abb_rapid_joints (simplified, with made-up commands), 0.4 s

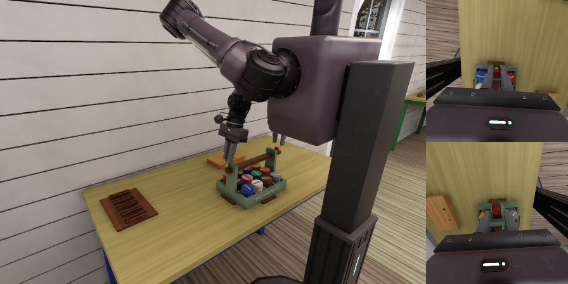R joints 106 44 -118 143 -71 -6 94, 276 -152 189, 0 0 -100, -100 -1 0, 30. L joints 122 16 -128 138 -61 7 112, 275 142 194, -1 22 -98, 100 0 0, 16. Torso joints 831. Base. Camera -340 669 575, 75 -55 -37, -60 -80 0
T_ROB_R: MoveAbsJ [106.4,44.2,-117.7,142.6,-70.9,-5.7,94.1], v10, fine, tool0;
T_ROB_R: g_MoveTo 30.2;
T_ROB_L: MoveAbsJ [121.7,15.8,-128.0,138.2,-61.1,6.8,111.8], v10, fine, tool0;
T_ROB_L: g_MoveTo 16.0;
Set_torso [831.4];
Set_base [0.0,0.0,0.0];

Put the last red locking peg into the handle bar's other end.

T_ROB_R: MoveAbsJ [105.9,43.6,-117.5,142.6,-70.6,-5.9,94.7], v20, fine, tool0;
T_ROB_L: MoveAbsJ [117.5,40.5,-127.5,143.5,-59.8,-1.8,95.7], v300, fine, tool0;
T_ROB_L: g_MoveTo 0.4;
Set_base [-0.1,0.0,0.0];
